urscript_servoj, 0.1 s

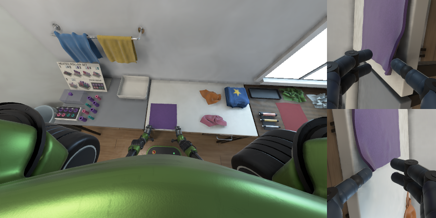R joints -32 -25 73 -10 -21 28, 338 -108 822, 88 25 -39, 40 0 91, 26, tips 0 -22 145, 12 21 147, -12 21 147. L joints -13 -26 74 18 -22 -15, 338 140 820, 88 -27 -39, -41 0 -91, 26, tips 0 22 145, 12 -21 147, -12 -21 146. Torso joints 843. Base. Head 3 66. Camera 90 3 1826, 41 2 -91, 5 -100 0
servoj([-0.5661, -0.4387, 1.2818, -0.1671, -0.3723, 0.4947]) # right
rq_move(202) # right
set_thumb([0.000, -0.022, 0.145]) # right
set_index([0.012, 0.021, 0.147]) # right
set_middle([-0.012, 0.021, 0.147]) # right
servoj([-0.2212, -0.4599, 1.2849, 0.3088, -0.3764, -0.2660]) # left
rq_move(202) # left
set_thumb([0.000, 0.022, 0.145]) # left
set_index([0.012, -0.021, 0.147]) # left
set_middle([-0.012, -0.021, 0.146]) # left
set_torso([0.843])
set_base([0.000, 0.000, 0.0000])
set_head([0.0489, 1.1506])

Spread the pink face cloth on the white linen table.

servoj([-0.5637, -0.4818, 1.3591, -0.0981, -0.4396, 0.4348]) # right
rq_move(203) # right
set_index([0.012, 0.022, 0.147]) # right
servoj([-0.2009, -0.5010, 1.3599, 0.2919, -0.4517, -0.2571]) # left
set_index([0.012, -0.022, 0.147]) # left
set_middle([-0.012, -0.022, 0.146]) # left
set_base([0.000, 0.000, 0.0002])
